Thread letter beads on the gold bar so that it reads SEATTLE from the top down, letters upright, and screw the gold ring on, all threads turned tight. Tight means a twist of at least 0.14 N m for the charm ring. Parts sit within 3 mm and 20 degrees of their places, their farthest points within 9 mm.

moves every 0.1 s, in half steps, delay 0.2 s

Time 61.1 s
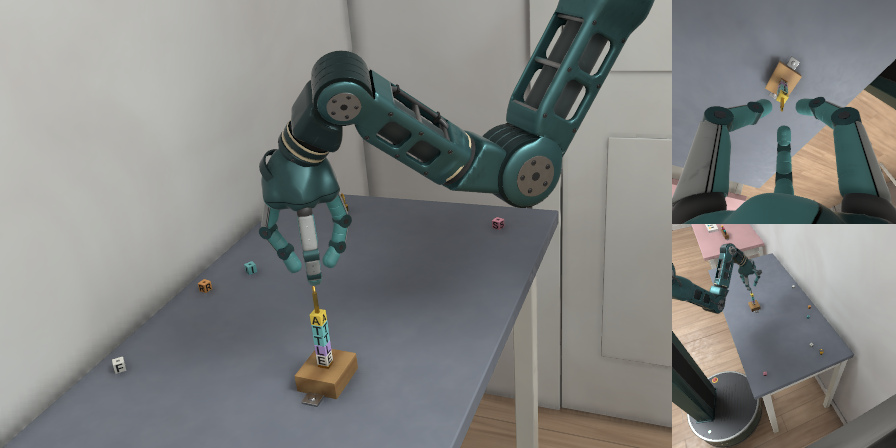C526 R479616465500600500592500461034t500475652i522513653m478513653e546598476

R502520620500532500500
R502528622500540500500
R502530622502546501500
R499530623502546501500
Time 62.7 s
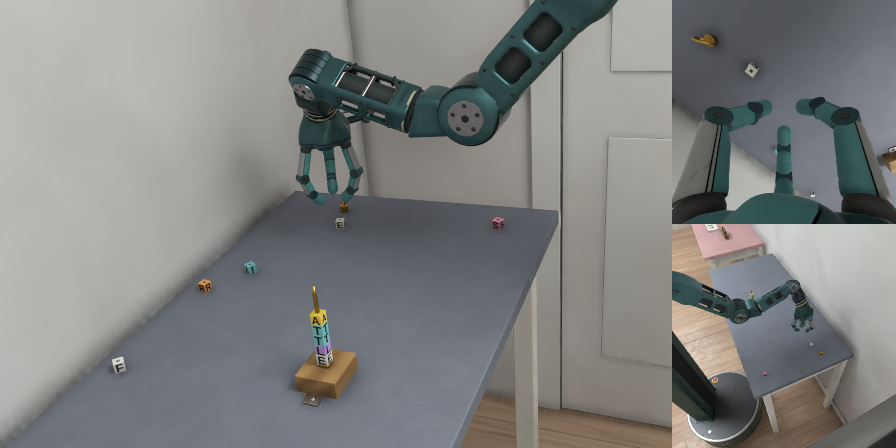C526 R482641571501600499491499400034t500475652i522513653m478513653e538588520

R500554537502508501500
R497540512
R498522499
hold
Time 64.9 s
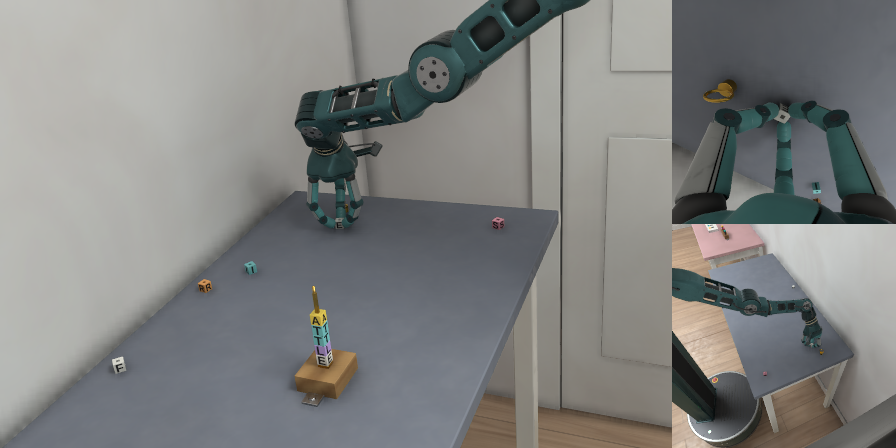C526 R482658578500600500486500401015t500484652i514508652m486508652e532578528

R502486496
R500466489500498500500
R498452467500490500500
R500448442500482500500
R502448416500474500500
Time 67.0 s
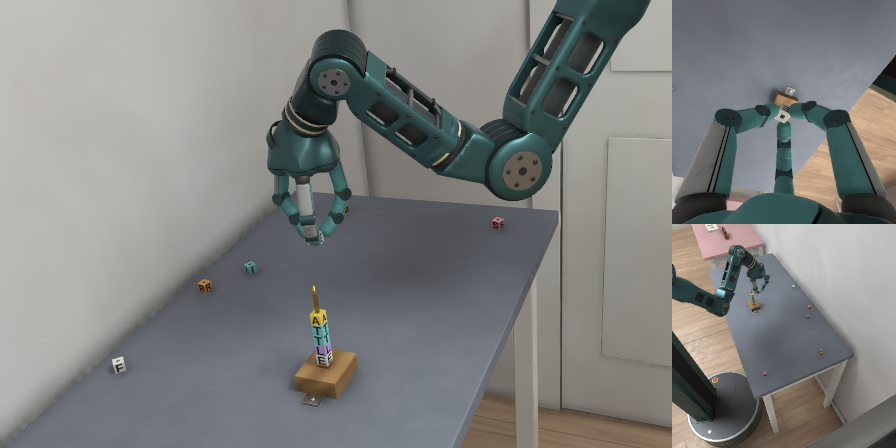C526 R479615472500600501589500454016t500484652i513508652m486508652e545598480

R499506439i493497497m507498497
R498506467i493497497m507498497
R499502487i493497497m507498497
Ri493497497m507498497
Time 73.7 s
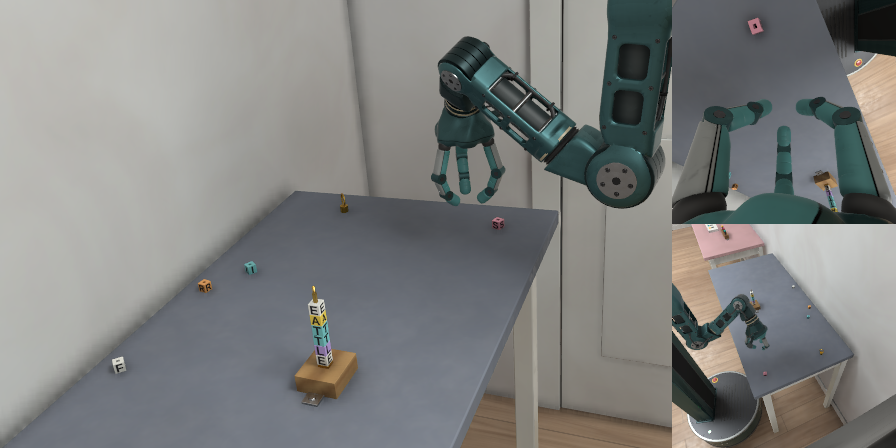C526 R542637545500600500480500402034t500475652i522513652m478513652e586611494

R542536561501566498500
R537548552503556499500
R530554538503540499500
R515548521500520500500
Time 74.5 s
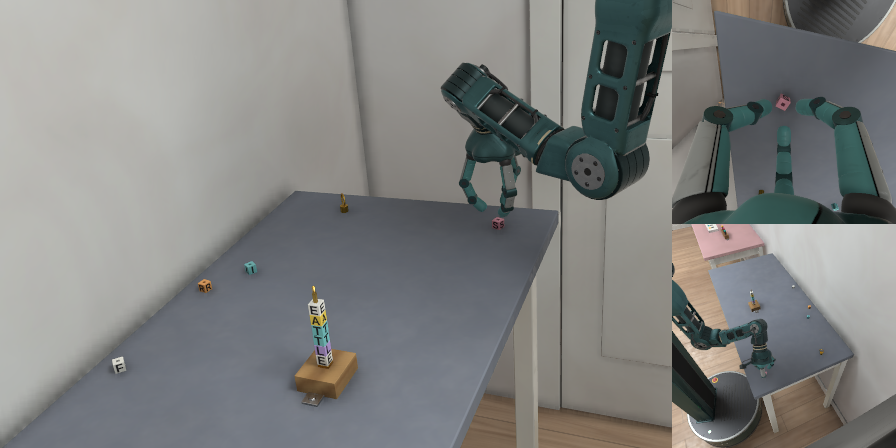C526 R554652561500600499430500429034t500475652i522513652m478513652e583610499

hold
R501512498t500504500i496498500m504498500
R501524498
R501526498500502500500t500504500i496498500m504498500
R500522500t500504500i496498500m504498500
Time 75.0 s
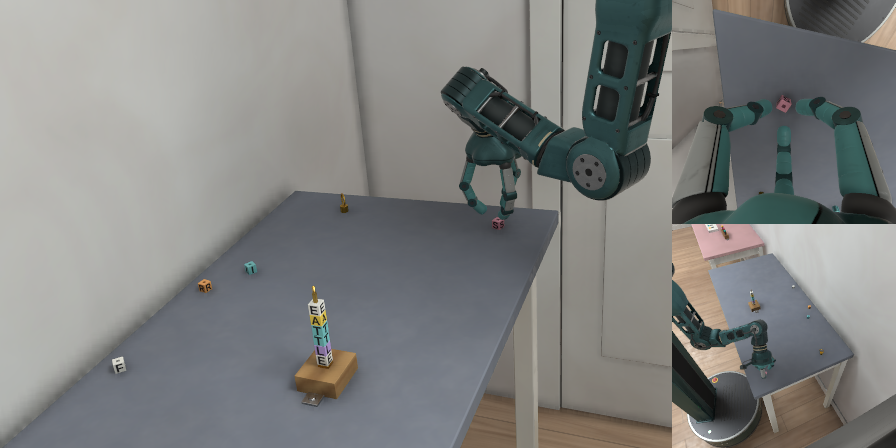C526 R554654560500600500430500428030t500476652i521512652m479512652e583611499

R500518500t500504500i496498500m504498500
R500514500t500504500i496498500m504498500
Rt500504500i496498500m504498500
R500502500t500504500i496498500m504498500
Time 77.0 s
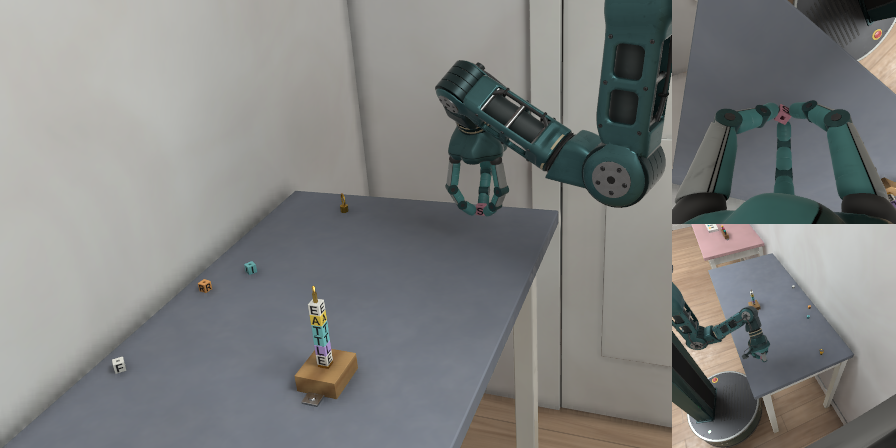C526 R542644545501600501473501404016t500484652i514508652m486508652e588611493

R450472432499434502500
R451472430499434502500
R452472433497434501500
R450472432498434499500
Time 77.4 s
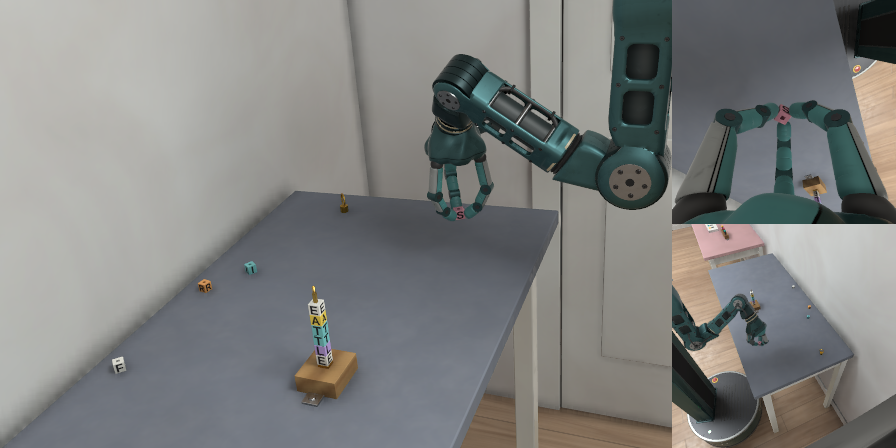C526 R532637530500600501522501402016t500484652i514508652m486508652e590611492

R450472432498436499500
R450472432497436501500
R450472432497434501500
R449470429499434502500
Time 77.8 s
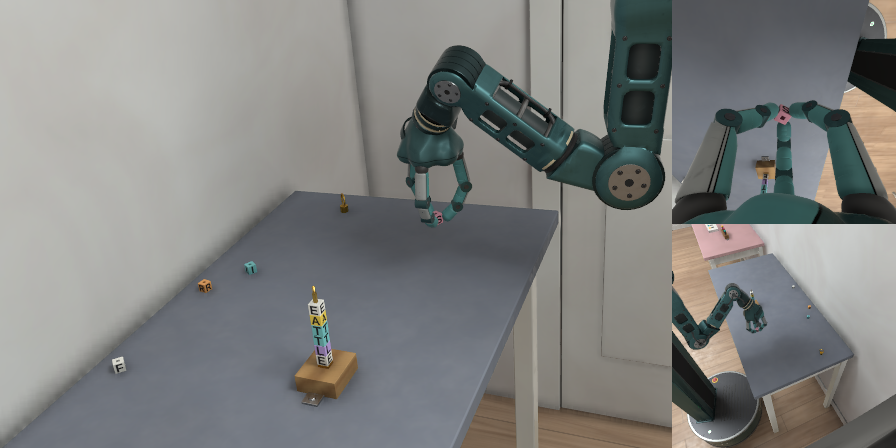C526 R521631516501600500565500424016t500484652i514508652m486508652e585611492

R444468425499438502500
R439464417497460501500
R432462407498482499500
R427460403498494499500
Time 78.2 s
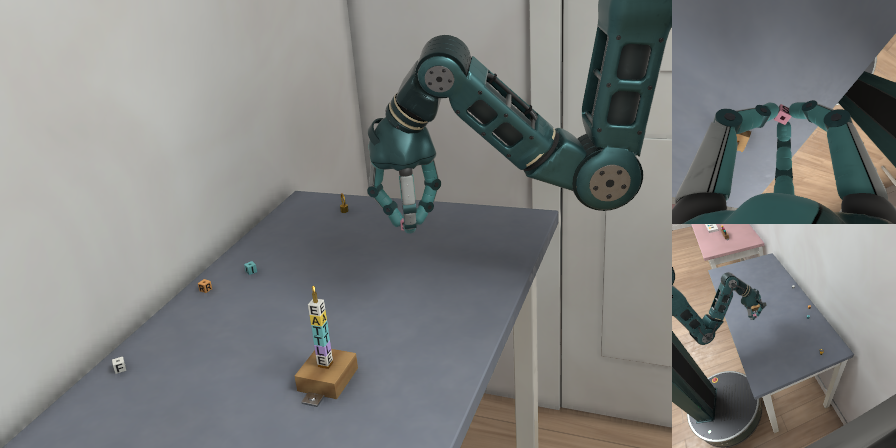C526 R509624500500600501591500458016t500484652i514508652m486508652e575610492

R428462401
R429468399
R430474402
R435486411
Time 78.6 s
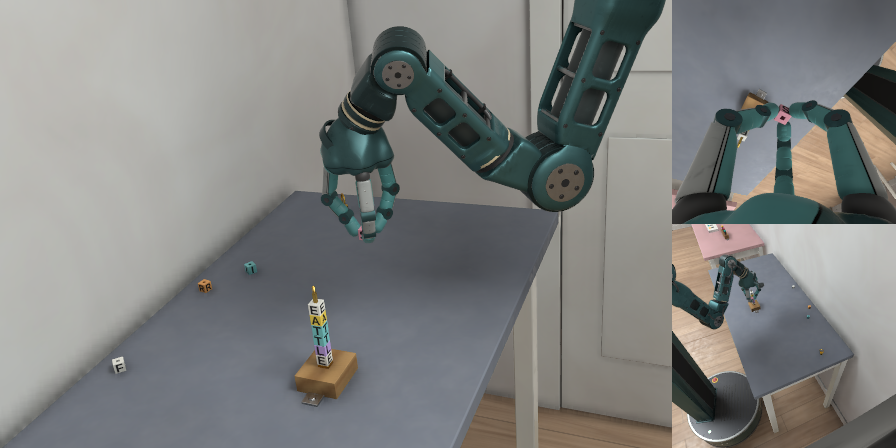C526 R493617479501600500592500460016t500484652i514508652m486508652e556604483

R443498423
R459504442t500504498i495497498
R474504463
R487504484
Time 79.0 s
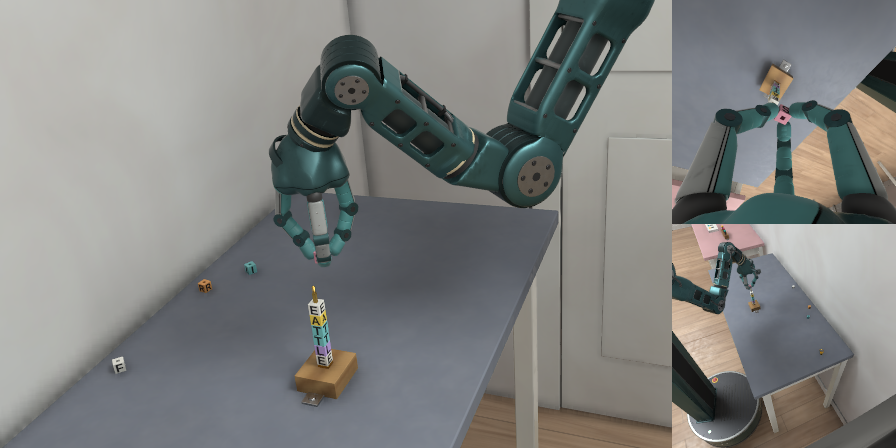C526 R480616461501600500592499460016t500484652i514508652m486508652e546597474

hold
hold
hold
R500510500
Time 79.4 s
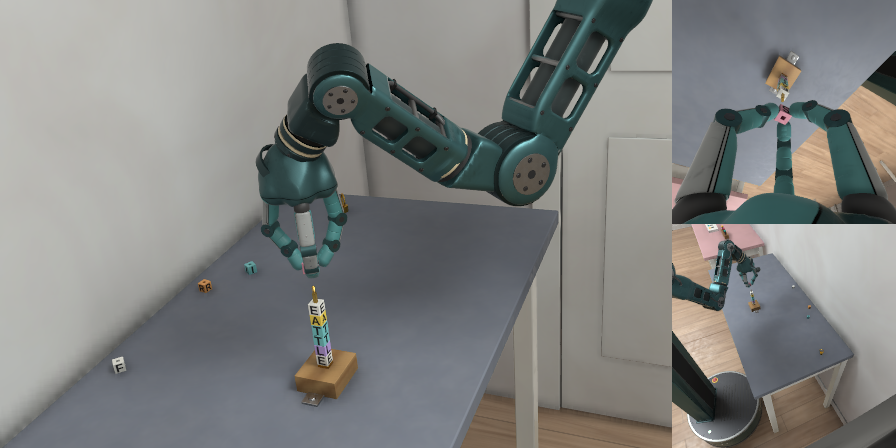C526 R479616460500600500592500460016t500484652i514508652m486508652e545596473

R500518500
R499522502
R501520503
R501520503
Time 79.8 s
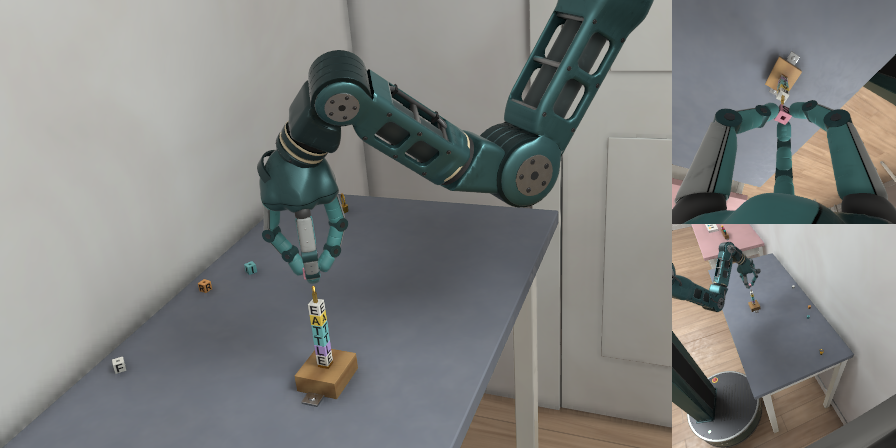C526 R479619460500600500592500460016t500484652i514508652m486508652e546597474

R500522500
R500522500
R500522500
R500522500
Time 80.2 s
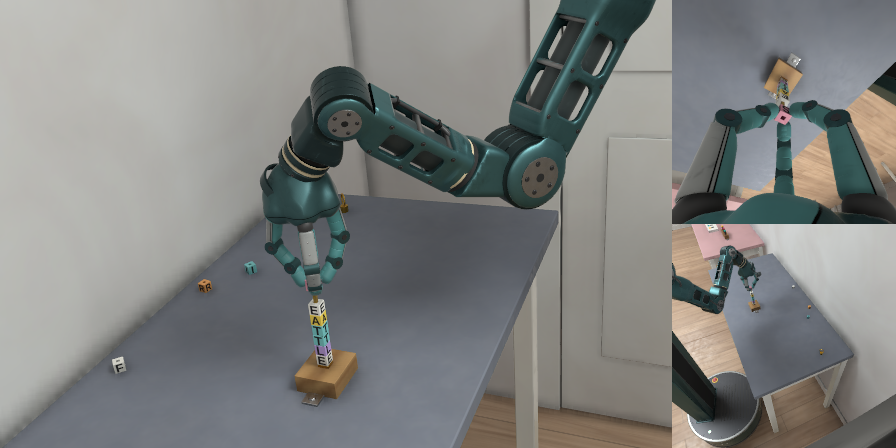C526 R479624460500600500592500460016t500484652i514508652m486508652e548599475

R500520500
hold
R500504500
R500500500
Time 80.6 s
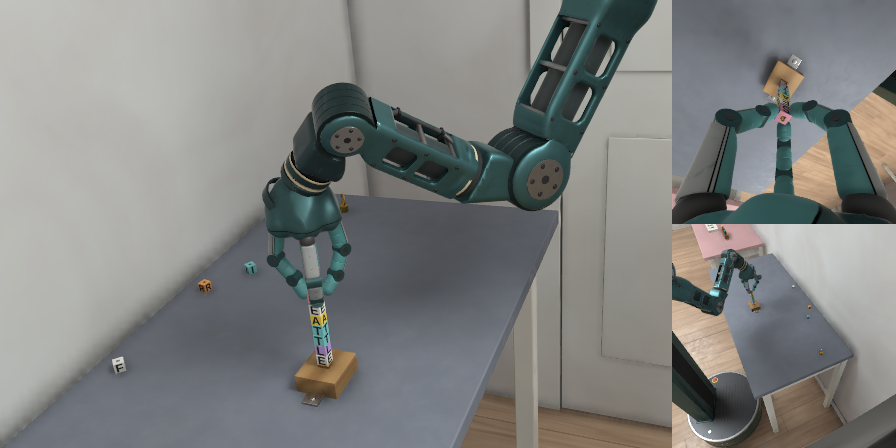C526 R479627460500600500592500460016t500484652i514508652m486508652e549599475

hold
Rt500503499i496498498m504498498
Rt500501499i499499499m502499499
Rt500499500i501500500m499500500
Rt500499500i501501500m499501500
Rt500498500i502501500m498501500
Rt500497500i502501500m498501500
Rt500494500i505503500m495503500
Rt500493500i505503500m494503500
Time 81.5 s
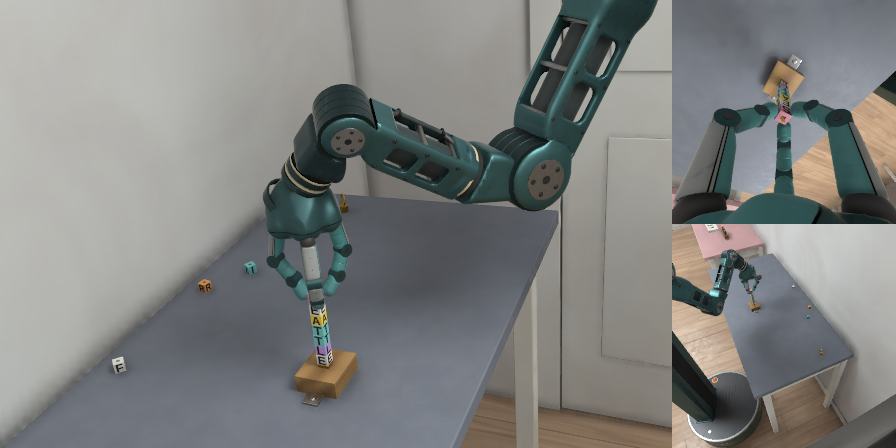C526 R479627460500600500592500460020t500481652i516509652m484509652e550600475

Rt500495500
hold
R500496500
R500478500
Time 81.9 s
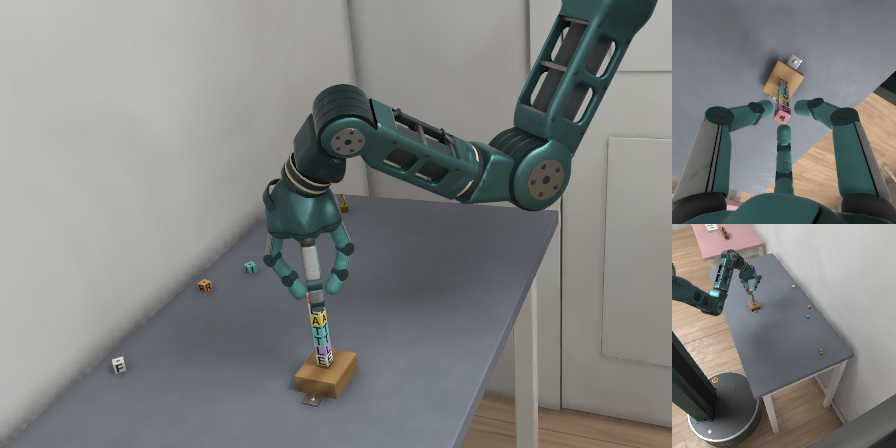C526 R479627460500600500592500460032t500475652i521512652m479512652e550600475

R497458501500502500500
R487442510500506500500
R472438521500514500500
R443450544500532500500
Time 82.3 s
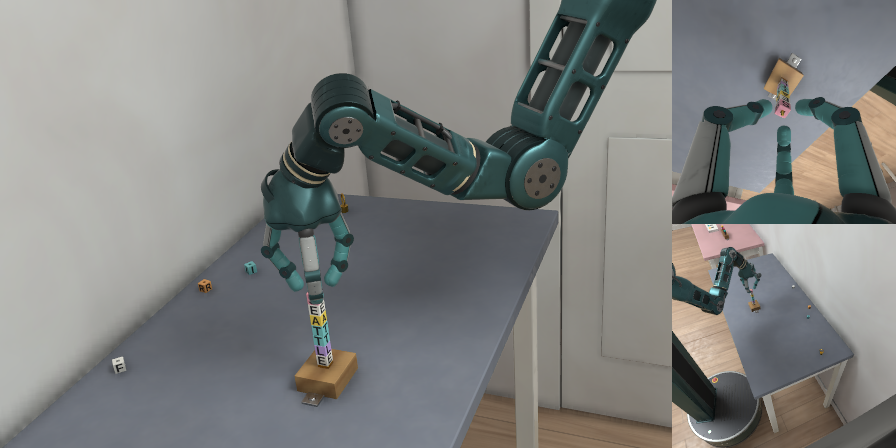C526 R478620461500600500591500458033t500475652i521512652m478513652e546597474

R418468563500548500500
R400486575500558500500
R397498577500560500500
R406504571502558501500
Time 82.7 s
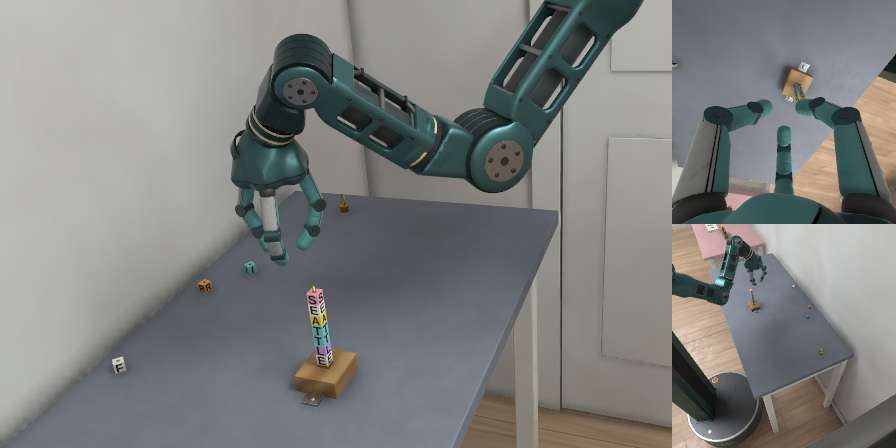C526 R462612473500600500573499432033t500475652i521512652m478513652e531586476

R416502563502550501500
R440502547501536503500
R460502529501522503500
R481502514499510502500
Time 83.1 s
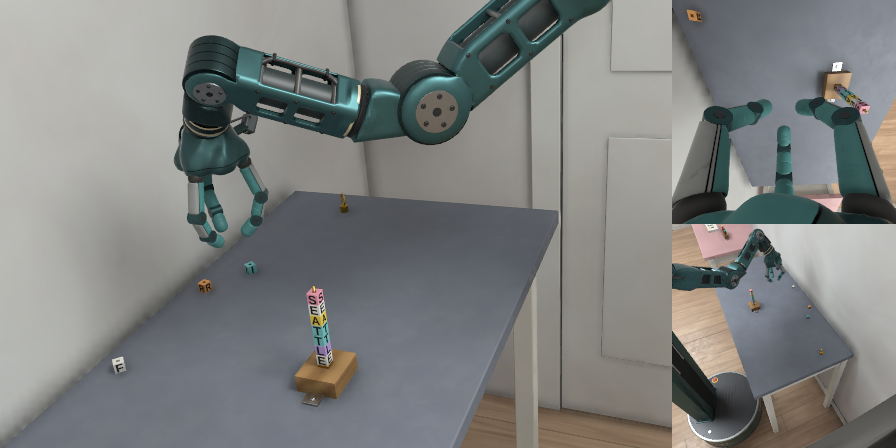C526 R445613487501600500544500410033t500475652i521512652m478513652e516569481

R494498504499504502500
R500500500
hold
hold
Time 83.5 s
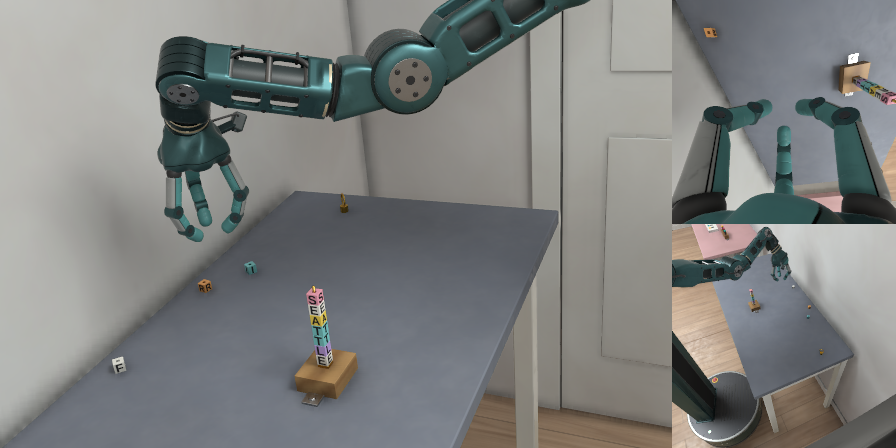C526 R442613489500600500540500408033t500475652i521512652m478513652e514565481

hold
B500500494
B501500482
B502500468
R500500504 B503500457
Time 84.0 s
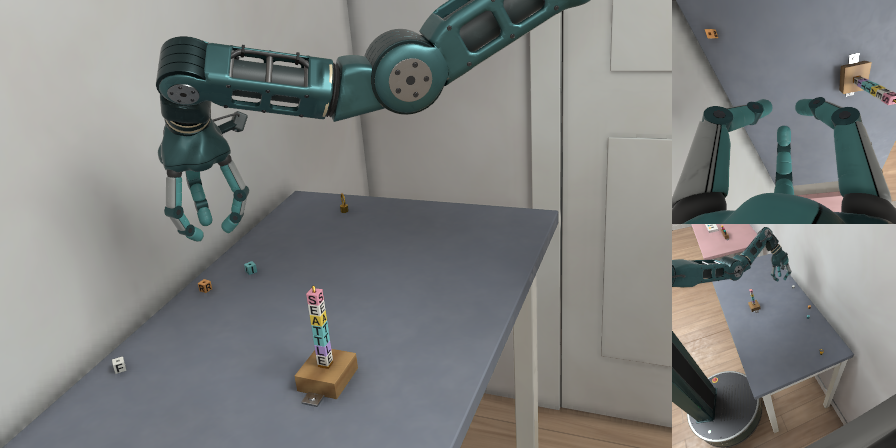C526 R442613492500600500538500408033t500475652i521512652m478513652e514565483

B503500447
R500500504 B504500438
B504500430
B505500425
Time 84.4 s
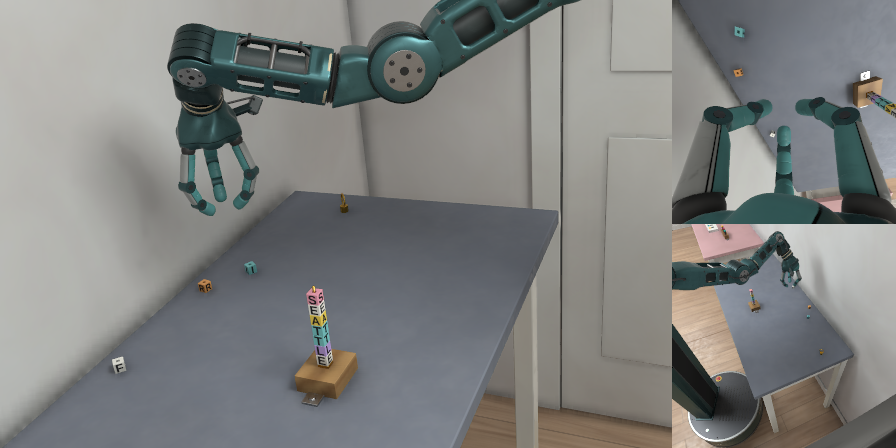C526 R445613517500600500524500403033t500475652i521512652m478513652e515565498

R501500503 B505500423
B505500421
B505500423
B505500427
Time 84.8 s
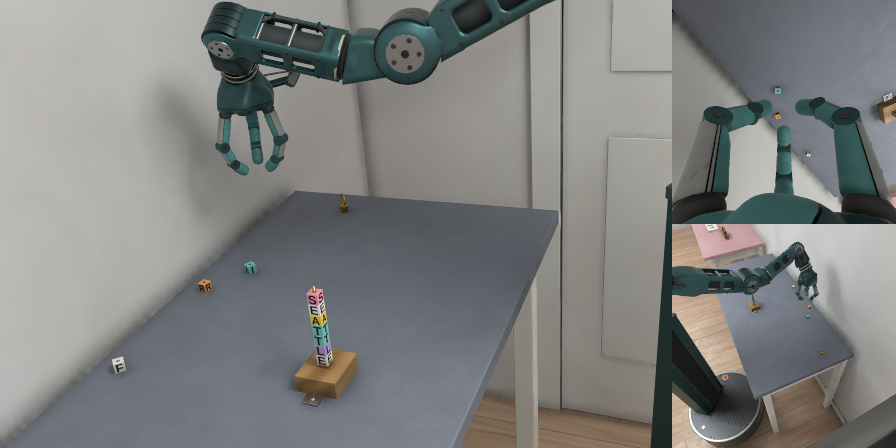C526 R459613559500600500498500400033t500475652i521512652m478513652e520565519

B504500433
B503500440
B503500450
R500498496 B503500460
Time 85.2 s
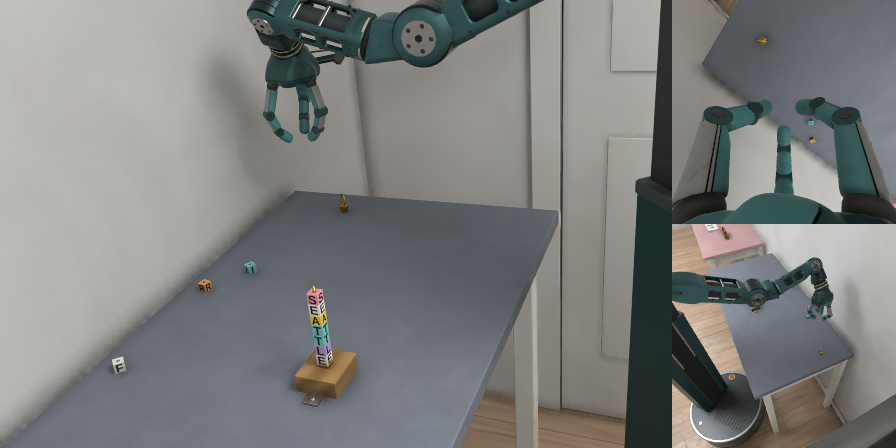C526 R474613584500600500481499402033t500475652i521512652m478513652e529565537

B502500472
R497500497 B501500485
R497500497
hold
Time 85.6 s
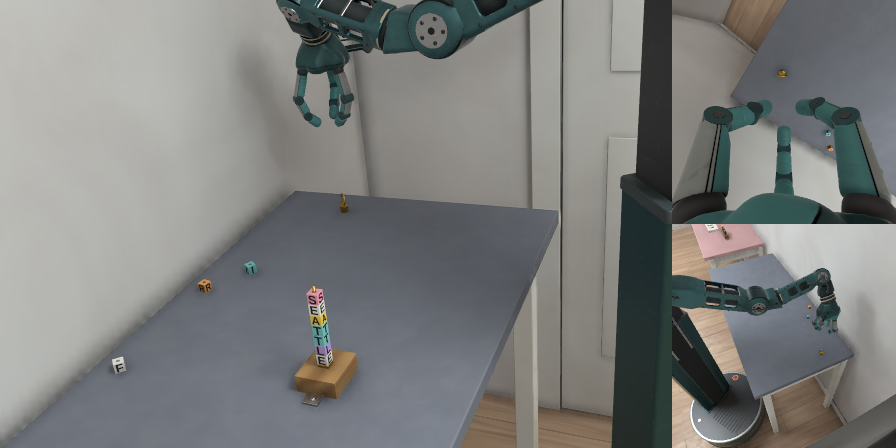C526 R484613595500600500472499404033t500475652i521512652m478513652e534565544

hold
hold
hold
R502512501500490500500t500497500i503502500m497502500
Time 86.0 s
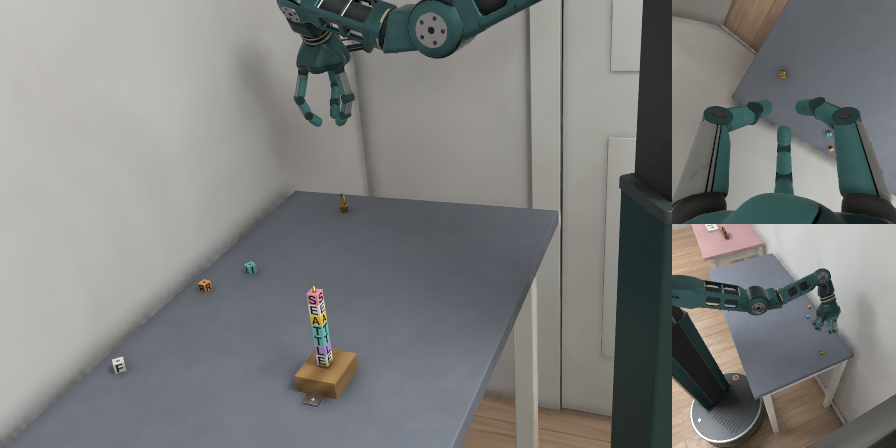C526 R483613595500600500472500404033t500475652i521512652m478513652e534565544

R502526501500476500500
R502542501500460500500
R501552503500448500500
R503562503500440500500
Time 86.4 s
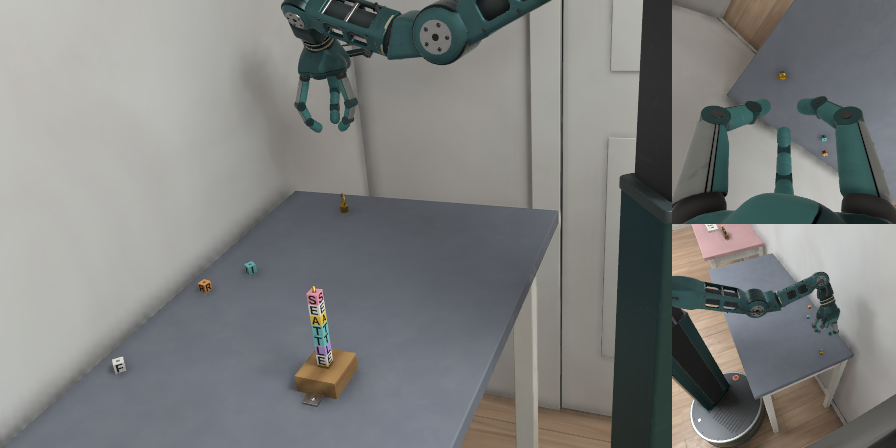C526 R483619595500600500493500400039t500472652i524514652m476514652e537570543

R503568503502434501500
R501570503501432503500
R501568503499432502500
R502562501500438500500
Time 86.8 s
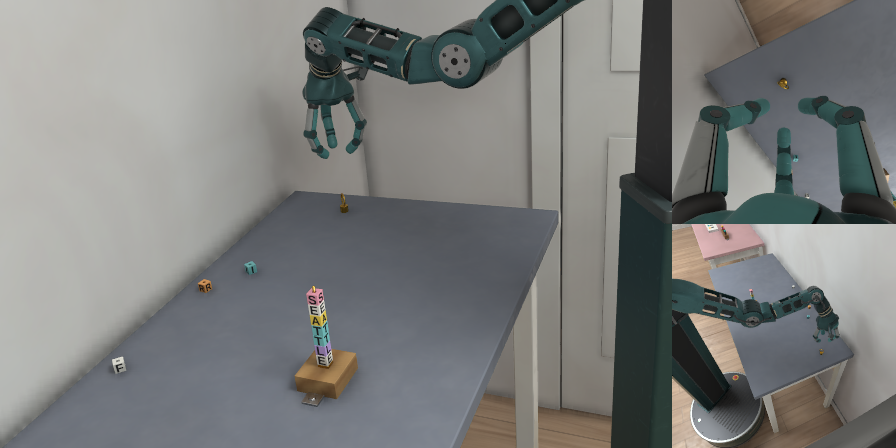C526 R484632596500600500535500406040t500472652i524514652m475514652e544580541

R502556501502448501500
R502548501501466503500
R502538501499484502500
R500522500500494500500
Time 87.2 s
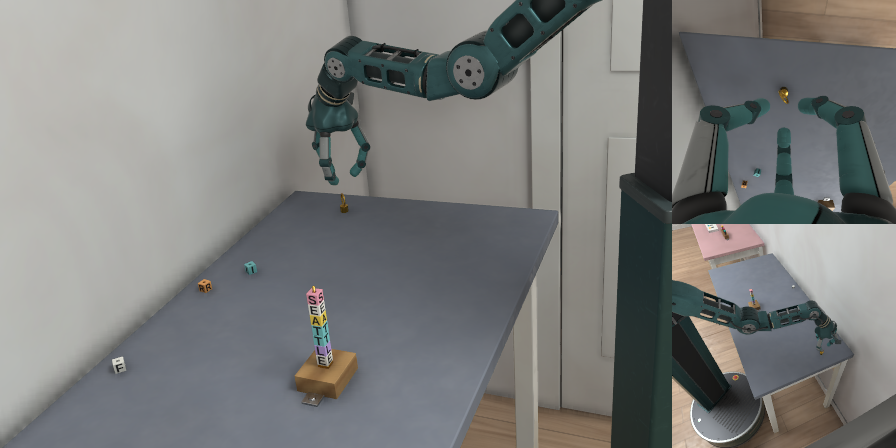C526 R484644596500600500567500426040t500472652i524514652m475514652e548583542

hold
R500500500
hold
hold
hold
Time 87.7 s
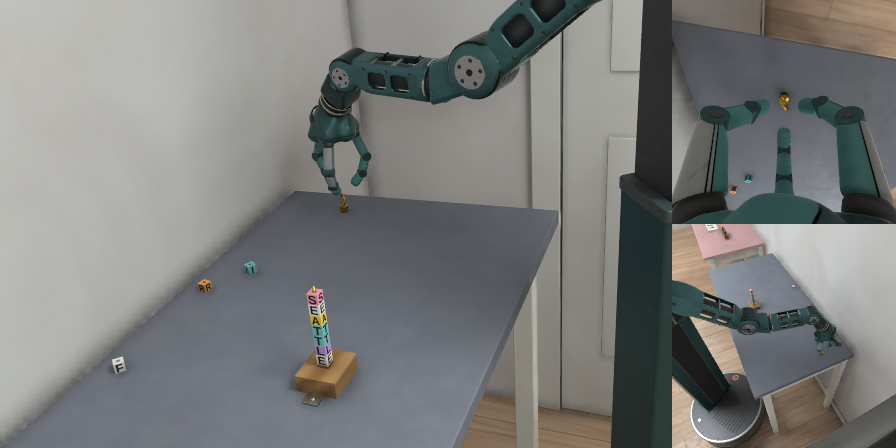C526 R484647596500600500569500428040t500472652i524514652m475514652e548583543

R500512500t500504500i496498500m504497500
R499526502500498500500
R499536502t500504500i496498500
R500538500500498500500t500504500i496497500m505497500
R500534500t500504500i496497500
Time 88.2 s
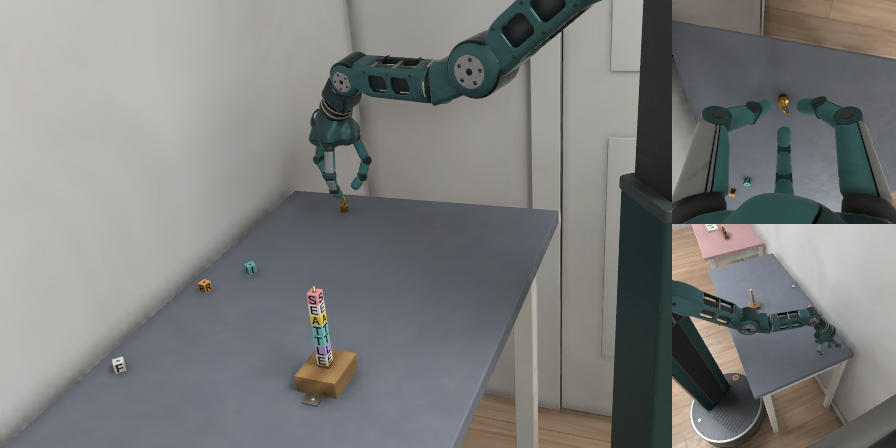C526 R484651596500600500570500428033t500475652i522512652m478512653e547581543

R500526500t500504500i496497500m504497500
R500520500t500504501i495497500m505497500
R501516498t500504501i496497500m505497500
R500508500t500504500i495497500m505497500
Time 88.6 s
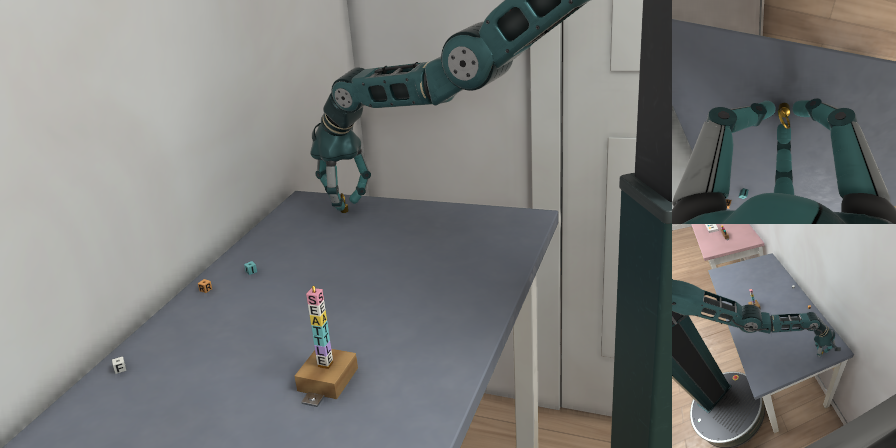C526 R484657596500600500570500429023t500480652i517510653m483510653e546579545

Rt500506500i495497500m505497500
Rt500506500i495497500m505497500
Rt500501499i498499499m502499499
Rt500504497i494496496m506496496
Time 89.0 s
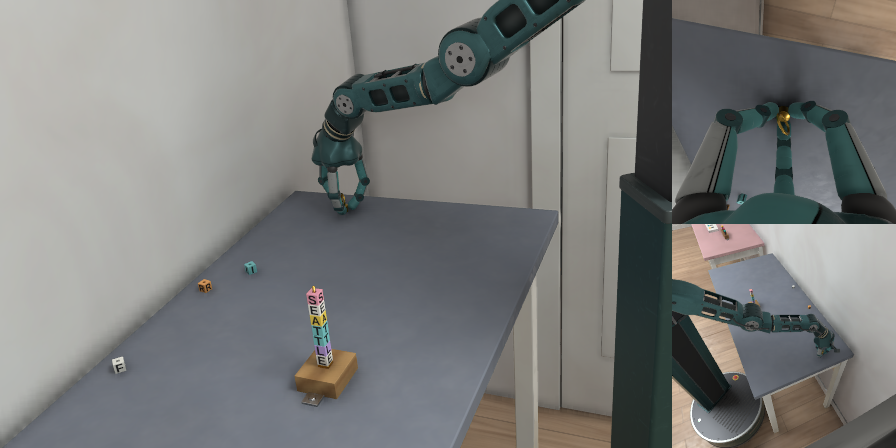C526 R484659596500600500570500429013t500485653i513507653m487507653e545578545

Ri493496495m507496495
hold
Rt500505498
Ri494497497
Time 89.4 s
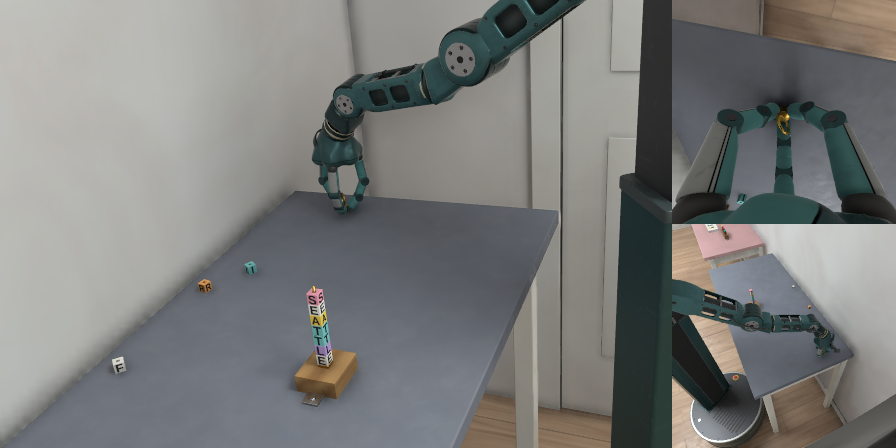C526 R484659596500600500570500429011t500485652i512507652m488507652e545578545

hold
hold
R500496500
R500486500e500488500
R500472500e499468502
